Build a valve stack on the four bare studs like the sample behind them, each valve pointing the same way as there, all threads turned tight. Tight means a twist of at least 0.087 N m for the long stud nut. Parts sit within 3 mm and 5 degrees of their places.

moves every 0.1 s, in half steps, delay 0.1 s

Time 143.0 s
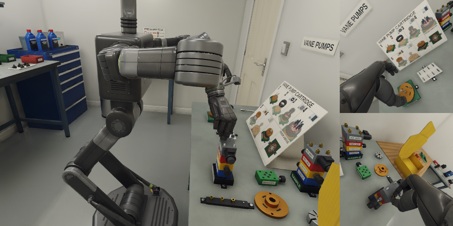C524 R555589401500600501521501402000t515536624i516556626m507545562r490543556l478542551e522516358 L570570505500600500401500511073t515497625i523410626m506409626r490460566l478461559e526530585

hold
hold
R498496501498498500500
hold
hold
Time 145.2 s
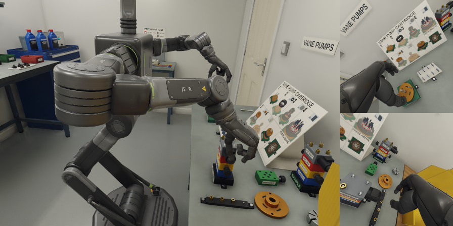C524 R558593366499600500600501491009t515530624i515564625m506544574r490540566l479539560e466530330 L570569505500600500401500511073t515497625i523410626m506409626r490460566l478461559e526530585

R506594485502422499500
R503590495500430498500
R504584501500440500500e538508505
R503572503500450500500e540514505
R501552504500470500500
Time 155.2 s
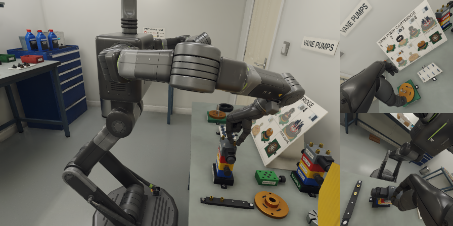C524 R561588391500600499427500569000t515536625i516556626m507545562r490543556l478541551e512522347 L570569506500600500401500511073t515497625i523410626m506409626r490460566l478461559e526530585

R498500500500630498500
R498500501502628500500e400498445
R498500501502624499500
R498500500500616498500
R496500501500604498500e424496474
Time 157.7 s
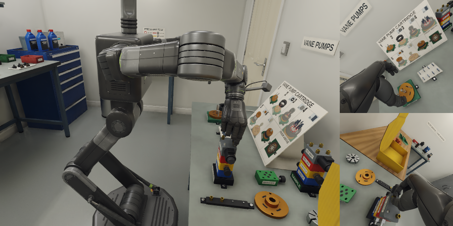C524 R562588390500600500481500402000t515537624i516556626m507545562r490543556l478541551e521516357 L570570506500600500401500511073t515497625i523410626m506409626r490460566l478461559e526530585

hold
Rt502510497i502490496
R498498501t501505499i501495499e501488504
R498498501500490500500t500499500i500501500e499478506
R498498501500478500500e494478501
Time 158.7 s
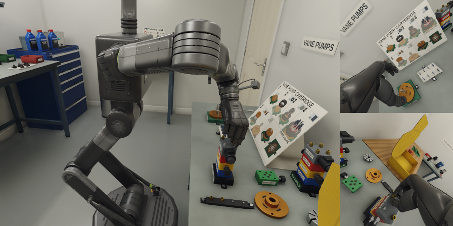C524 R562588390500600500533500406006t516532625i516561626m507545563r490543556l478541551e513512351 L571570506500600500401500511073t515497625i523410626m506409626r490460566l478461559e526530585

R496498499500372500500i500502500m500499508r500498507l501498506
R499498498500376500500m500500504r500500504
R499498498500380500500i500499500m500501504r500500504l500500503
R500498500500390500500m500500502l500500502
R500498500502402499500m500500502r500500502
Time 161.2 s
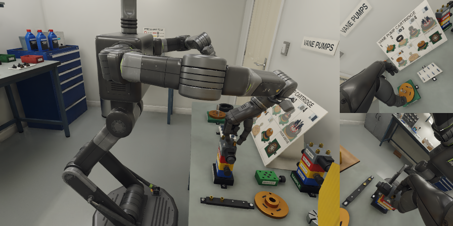C524 R561588391500600501401500485007t515531624i515563626m506544574r490540566l478539559e524523359 L570570506500600500401500511073t515497625i523410626m506409626r490460566l478461559e526530585

R499498498500456500500
R498498500500484500500
hold
hold
R498498500
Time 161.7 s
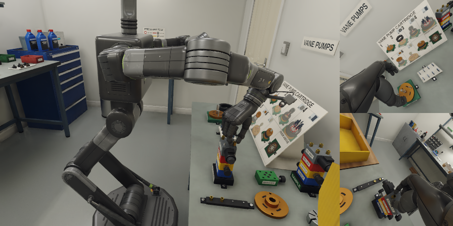C524 R561588391500600500409500459007t515531624i515563626m506544574r490540566l478539559e525519361 L570570506500600500401500511073t515497625i523410626m506409626r490460566l478461559e526530585

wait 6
R496498499
hold
R497498497
hold
hold
hold
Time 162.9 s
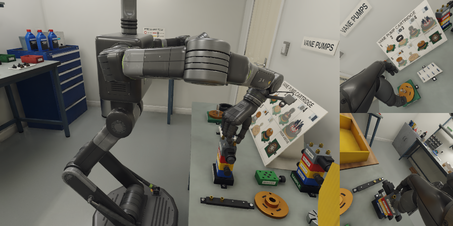C524 R561588390500600500409500459007t515531624i515563626m506544574r490540566l478539559e525519360 L570570506500600500401500511073t515497625i523410626m506409626r490460566l478461559e526530585

R500498502500502500500t500505500i500495500
R500498502500506500500
R500498500500508500500t500505500i501494500
R500498500500508500500t500501500i501494500
hold
R498500500500504500500t501505498i501495498
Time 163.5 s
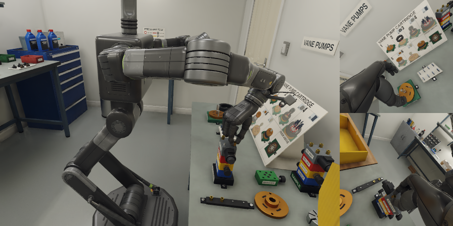C524 R562588391500600500407500463001t515535625i516558626m506544574r490540566l478539559e525520361 L570570506500600500401500511073t515497625i523410626m506409626r490460566l478461559e526530585

R498500500500510500500t501510497i501491496m501500497r500501498l501500498
R498500500500522500500t502513496i502489495r500500497
R498498500500544498500m500500497r500500497l501500497e494500492
R498498500500568498500i502489496m500500497r500500497
R499498498500594498500m500500497r500500497l501500498
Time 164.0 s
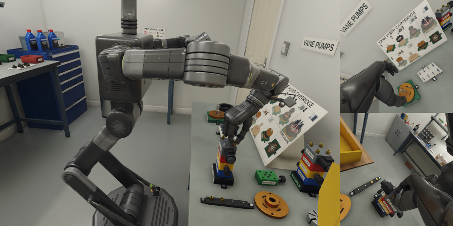C524 R562588391500600500401500483000t515537624i517557625m506544571r490540563l479539557e524520359 L571570506500600500401500511073t515497625i523410626m506409626r490460566l478461559e526530585

R499498498500614500500m500500497r500500497l500500498e465512457
R499498498500626500500
R498498500500628500500m500500497r500500497l500500498e436506440
R498500500500628498500
R499498498500628498500m500500497r500501498l500501498e409500435 Le500498500
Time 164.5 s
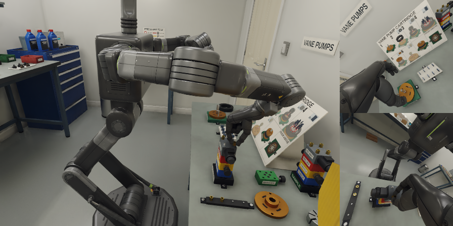C524 R562588391500600499430500571000t514537624i516557625m506544566r490540559l479540554e511523347 L570570506500600500401500511073t515497625i523410626m506409626r490460566l478461559e526530585

R499498498500628498500
R497498497500626498500m500501497r499501499l500501498e396498444
R496498499500620498500
R496498499500612498500t503510497r500501499l500501499
R498500500500600498500e429492477
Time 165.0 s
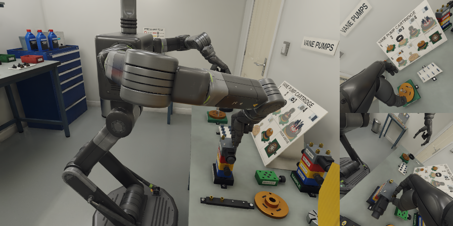C524 R562588390499600499525501597000t514537624i516557626m506545563r490541557l478541551e489523335 L570569506500600500401500511073t515497625i523410626m506409626r490460566l478461559e526530585

R498498500501588496500
R496498499499580498500t503510497r499501499
R496498501500578498500e469512491
R498500501500578500500e481524491
R498500501500578498500e493532494
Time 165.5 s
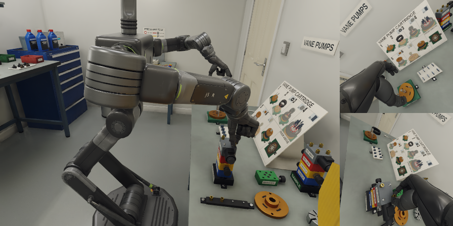C524 R562588390500600500582500557000t515537624i516557626m506545563r490542556l478542551e480524332 L570569506500600500401500511073t515497625i523410626m506409626r490460566l478461559e526530585

R498498501498580500500
R498498501498586500500
R498498501498592500500
R498498501498602500500
R498498501498614500500e603480541
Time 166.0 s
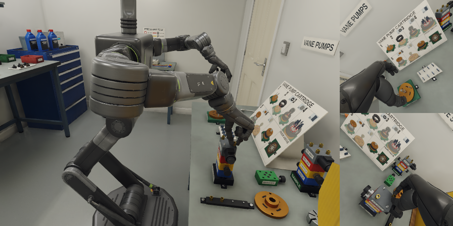C524 R561588390500600500599500490000t515538624i516558626m506545562r489542556l478542551e488525334 L570569505500600500401500511073t515497625i523410626m506409626r490460566l478461559e526530585

R500498502500624500500
R500498502499628498500e620480566
R500498502498630500500
R500498502498628501500e599478577
R500498502500620502500e579460574
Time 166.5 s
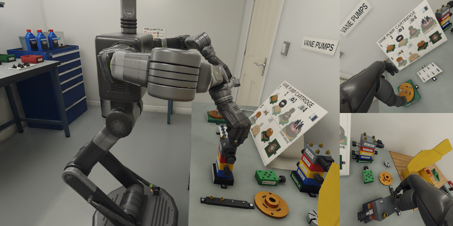C524 R561588390500600500543500410000t515537624i516557625m506545562r489542556l478542551e514522349 L570570506500600500401500511073t515497625i523410626m506409626r490460566l478461559e526530585

R498498500500604500500e557450565
R498498500500576500500
R498498500500542500500
hold
hold
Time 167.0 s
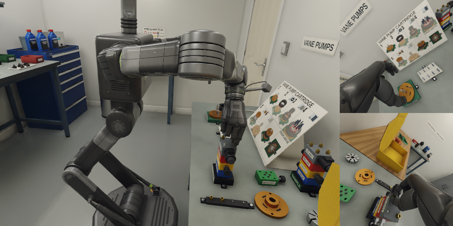C524 R561588390500600499480499402000t515537624i516557625m506545562r489542556l478542551e522516358 L571570506500600500401500511073t515497625i523410626m506409626r490460566l478461559e526530585

hold
R498496500t503509497i501491497
R498494500500498500500t501503499i500497499
R498494500500490500500t500499500i500501500
R498496500500478500500t500499500i500501500
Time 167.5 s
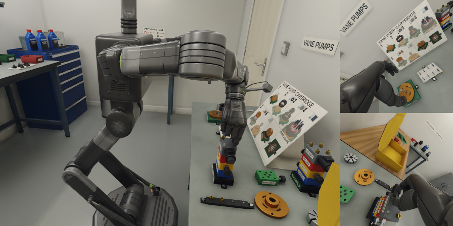C524 R561588390500600500481500402001t515536624i516557626m506545562r489542556l478542551e522516358 L570570506500600500401500511073t515497625i523410626m506409626r490460566l478461559e526530585

R498496500500456500500t500499500i500502500e483488486
R498498500500432500500t500498500i500502500
R499498498500404500500t500496500i500504500e451486457
R499500498500384500500
R497498497500372500500m500499503r500499502l500499502e406502428
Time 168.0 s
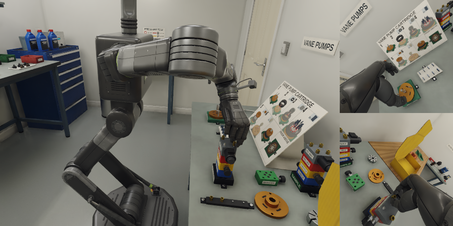C524 R562588390500600500543500410007t515532625i516562626m506545562r489542556l478542551e512513350 L570569506500600500401500511073t515497625i523410626m506409626r490460566l478461559e526530585

R496498499500372500500i499501500m500499504r500499504l500499503
R498498500500374500500m500499508r501497505l501497504
R498500500500380500500m500500504r500499506l501499505e385532440
R498498500500390500500m500500502
R500498500502402500500m500500502r500501503l500500503
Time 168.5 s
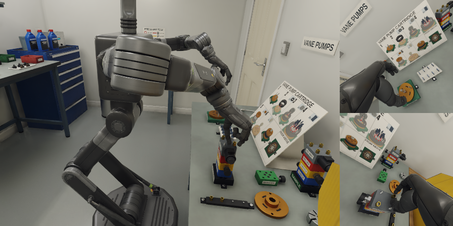C524 R561588390499600499599501488008t515531625i515563626m507544569r490540563l478539557e487519335 L570570505500600500401500511073t515497625i523410626m506409626r490460566l478461559e526530585

R500498500502410500500r500500502
R502500499502416500500r500500502l500500502
R502498500502420500500m500500502l501500501
R502498500500424498500m500500502e499520498
R500498500500424498500m500500502
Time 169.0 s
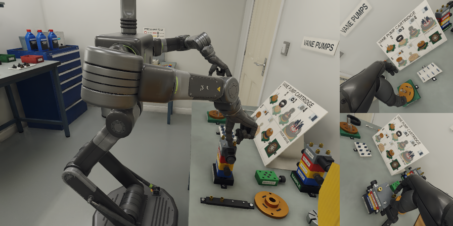C524 R562588390500600500584500554008t515531625i515563626m507544572r490541566l479539559e480522333 L570569505500600500401500511073t515497625i523410626m506409626r490460566l478461559e526530585

R498500500500420500500m500500502
R500498502500416500500
R500498502500408500500
R500498502500396500500
R500498502500384500500
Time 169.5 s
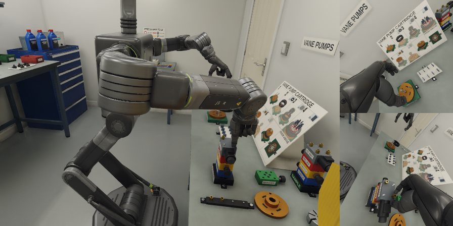C524 R561588390500600499528501596007t515531624i515563626m507544574r490541566l479539559e489525335 L570569505500600500401500511073t515497625i523410626m506409626r490460566l478461559e526530585

R501498504500374500500
R499498504500370502500e604500556
R499498504500370502500
R498498501500370502500e593494567
R498498501500370500500
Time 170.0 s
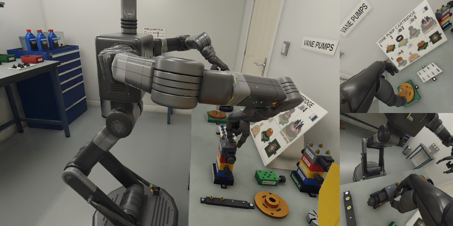C524 R562588390500600501431500572008t515531625i515563626m507544574r490541566l479539559e513526347 L571570505500600500401500511073t515497625i523410626m506409626r490460566l478461559e526530585

R498498500498370500500e569488564
R498500500498370500500
R498498500496374499500e542482547
R498498500498392500500e527474533
R499496498498418500500e516464526
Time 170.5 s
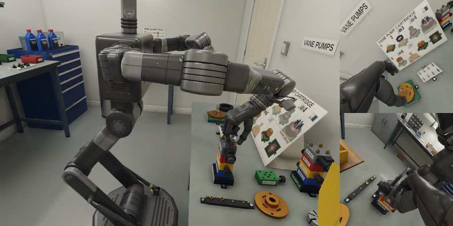C524 R562588391500600501402500478008t515531625i515563626m507544574r490541566l479539559e524523359 L570570506500600500401500511073t515497625i523410626m506409626r490460566l478461559e526530585

R499498498498454500500
R498498500498482500500
hold
hold
R499498498t500504500i501495500
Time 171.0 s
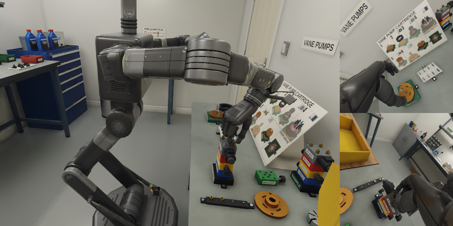C524 R562588391500600500409500459008t515531625i515563626m507544574r490541566l479539559e525520361 L571570506500600500401500511073t515497625i523410626m506409626r490460566l478461559e526530585

R497498497t500505500i501494500
R497498497500502498500t500505500i501494500
Rt500505500i501494500
Rt500501499i500497499
R498498500500502500500t500505498i500494498m500500499
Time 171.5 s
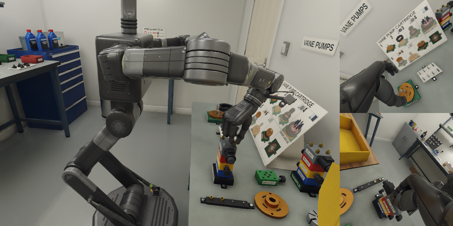C524 R562588390500600500409500460000t515535625i516557626m507544574r490541566l479539559e525519361 L570570506500600500401500511073t515497625i523410626m506409626r490460566l478461559e526530585

R498498500500510500500t501510496i501490496m500500497r500500497l500500498
R498498500500522500500t501512496i502488495
R498498500500546500500m500500497r500500497l501500497
R498498500502570500500m500500497r500500497e490508489
R498498500502596499500i502489496m500500497l501501498
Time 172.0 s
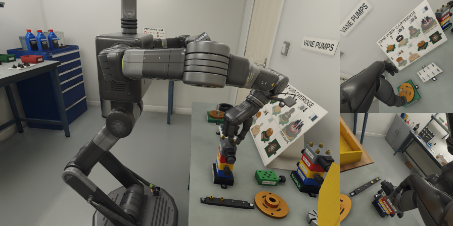C524 R561588390500600500401500486000t514536624i516556625m507544570r490540562l479539556e524521359 L570570506500600500401500511073t515497625i523410626m506409626r490460566l478461559e526530585

R500498500500614498500m500500497r500500497l500500498e468510462
R498498500500626500500
R500498498500628500500m500500497r500501497l500500498e438504442 Le500498500
R499498498502630499500
R499498498500630498500t503511497m500500497r500501497l500501498e410498436
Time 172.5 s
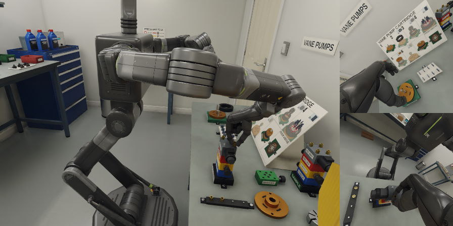C524 R562588390500600500435500576000t514537624i516557625m507544566r490541558l479540553e512523347 L570569506500600500401500511073t515497625i523410626m506409626r490460566l478461559e526530585

R499498498500630498500
R500498498500628498500
R499498498500622498500t503510497m500501498r500501499l500501499e400498454
R499498498500618498500
R499498498500604498500
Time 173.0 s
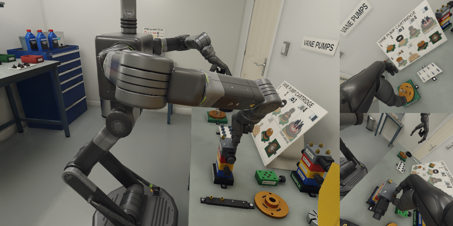C524 R562588390499600500523501597000t515538624i516558626m507545563r490542556l478541551e493523337 L570569506500600500401500511073t515497625i523410626m506409626r490460566l478461559e526530585

R499498498500590498500
R499498498500580498500
R498498500499576498500e467508490
R498498500499576498500t501509497r499501500l500501500e479518493
R498498500498576500500e493526494
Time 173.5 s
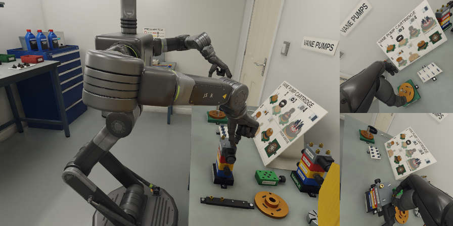C524 R562588390500600501585500553000t516538624i516558626m507545562r490542556l478541551e479524332 L570570506500600500401500511073t515497625i523410626m506409626r490460566l478461559e526530585

R499498498498578500500
R499498498498586500500
R498498500499592498500
R498498500500600500500
R498498500500612500500e595478535
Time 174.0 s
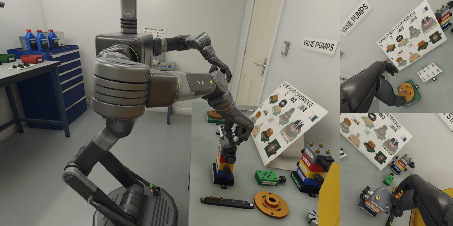C524 R561588390500600500599500484000t517537624i516557626m507545562r489543556l478542551e487526334 L570570506500600500401500511073t515497625i523410626m506409626r490460566l478461559e526530585

R500498500500624500500t499509497i502487495
R500498500498630500500
R498498500500632500500e614492572
R496498499500630500500e599478575 Le500500500
R496498499498622500500e581458575
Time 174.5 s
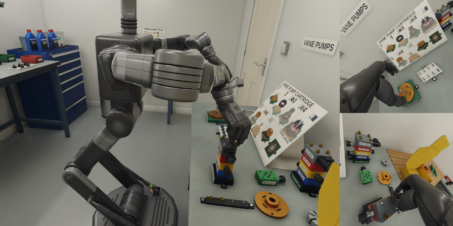C524 R562589390500600501536501407000t515536624i517556625m507545562r489543556l478542551e513522348 L571570506500600500401500511073t515497625i523410626m506409626r490460566l478461559e526530585

R496496499498606501500e560454566
R498496500500580500500t502511496e538470546
R498496500500544500500
hold
R496496499500502500500
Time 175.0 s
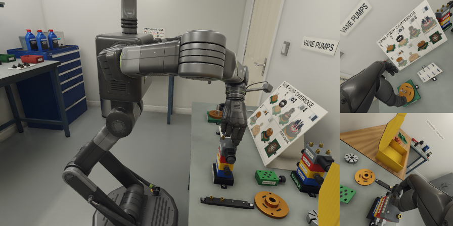C524 R562588390500600500480500402000t515536624i517556625m507545562r489543556l478542551e521516358 L570570506500600500401500511073t515497625i523410626m506409626r490460566l478461559e526530585

hold
Rt502510497i501491497
Rt500504499i500496499
R498494500t500499500i500501500
R498494500500492500500t500499500
